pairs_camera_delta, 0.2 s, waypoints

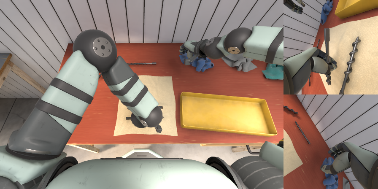R 200 -175 640, -4 35 94, -26 -91 33, 42, tips 13 12 104, 18 67 105, 3 67 105, -10 67 102. L 11 72 664, -19 39 90, -36 83 -44, 0, tips 13 -34 103, 18 -42 105, 4 -41 104, -10 -47 101. Base. Head 0 62. Camera 1514, 0 -47 -88

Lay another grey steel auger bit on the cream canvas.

R: position x=+0 y=+0 z=+0 rotation rx=+0.0 ry=+0.1 rz=+0.0 thumb thumb_x=+0 thumb_y=+0 thumb_z=+0 index index_x=+0 index_y=+0 index_z=+0 middle middle_x=+0 middle_y=+1 middle_z=+0 ring ring_x=+0 ring_y=+0 ring_z=+0 | L: position x=+0 y=+0 z=+1 rotation rx=+0.0 ry=-0.1 rz=-0.5 thumb thumb_x=+1 thumb_y=-6 thumb_z=-2 index index_x=+0 index_y=+4 index_z=-1 middle middle_x=+0 middle_y=+1 middle_z=+0 ring ring_x=+0 ring_y=+1 ring_z=-1 | base forward=+0 left=+0 turn_left=+0.0 | head pan=+0.1 tilt=-0.1
